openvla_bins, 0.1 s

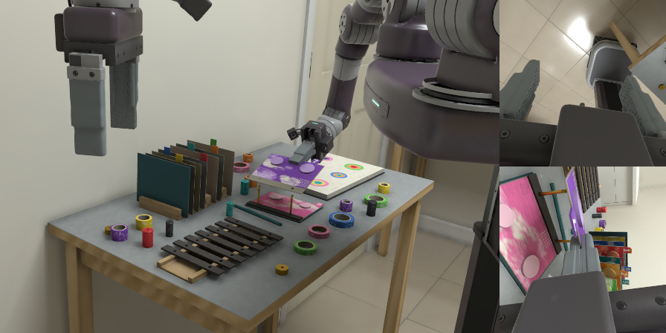R 113 -10 1325, -54 55 -64, -14 -81 -57, 1. L -147 -39 566, -6 95 32, 8 -32 95, 94. Base. Camera 515, 6 -95 -32

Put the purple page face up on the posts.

128 128 128 128 127 128 0 128 128 128 128 128 128 255 128 128 128
